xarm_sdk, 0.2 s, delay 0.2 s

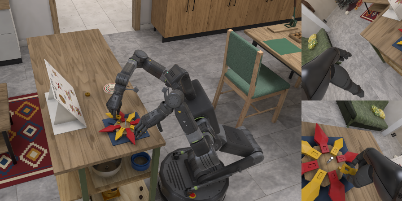R 565 -58 851, 0 0 -100, 61 79 0, 8, tips 15 31 124, 16 63 125, 7 45 62, -10 43 56, -22 42 51. L 459 328 1082, 0 0 -100, -100 0 0, 96, tips 15 12 123, 21 -106 124, 4 -106 125, -13 -107 122, -28 -104 102. Base. Camera 719 1315 2103, -20 -75 -63, -98 21 5
right.set_servo_cartesian([565.1, -58.0, 851.2, -179.8, 0.1, 142.4])
right.set_gripper_position(72)
right.move_thumb(14.7, 31.0, 123.7)
right.move_index(16.0, 63.1, 125.2)
right.move_middle(6.8, 45.2, 62.4)
right.move_ring(-10.5, 43.1, 55.6)
right.move_little(-22.0, 42.1, 50.8)
left.set_servo_cartesian([459.5, 327.8, 1082.4, 179.9, -0.1, -90.0])
left.set_gripper_position(850)
left.move_thumb(15.0, 12.1, 123.0)
left.move_index(21.1, -105.7, 124.2)
left.move_middle(4.0, -106.3, 125.3)
left.move_ring(-12.5, -106.9, 121.6)
left.move_little(-28.1, -104.4, 102.2)
base.move(0.0, 0.0, 0.0)

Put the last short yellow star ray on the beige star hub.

right.set_servo_cartesian([565.9, -44.2, 836.1, -180.2, -0.1, 145.4])
right.set_gripper_position(0)
right.move_thumb(20.7, 63.0, 109.7)
right.move_index(21.5, 30.2, 109.2)
right.move_ring(-10.7, 43.5, 55.3)
right.move_little(-21.4, 41.4, 50.9)
left.set_servo_cartesian([459.3, 327.2, 1082.8, 179.9, -0.1, -90.0])
left.move_thumb(15.0, 12.0, 123.1)
left.move_middle(4.0, -106.2, 125.3)
base.move(0.1, 0.0, 0.0)
